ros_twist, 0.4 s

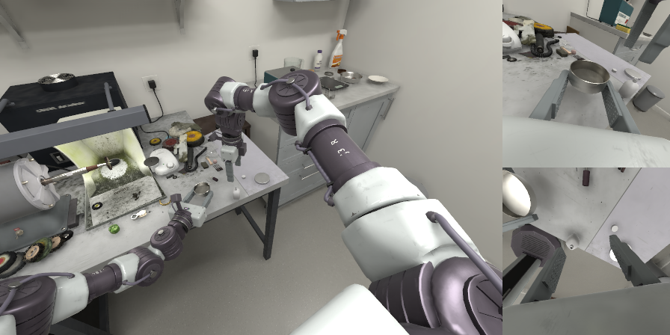R 638 -271 100, 0 0 -100, 71 -71 0, 78. L 647 -142 50, 70 -70 -14, -71 -71 0, 56. Camera 129 -44 620, 64 -38 -67, -51 -86 0

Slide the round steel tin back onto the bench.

right_twist: {linear: {x: 0.011, y: 0.225, z: 0.008}, angular: {x: 0.00, y: 0.00, z: 0.00}}
right_gripper: {position: 0.078}
left_twist: {linear: {x: 0.000, y: 0.000, z: 0.000}, angular: {x: 0.00, y: 0.00, z: 0.00}}
left_gripper: {position: 0.046}
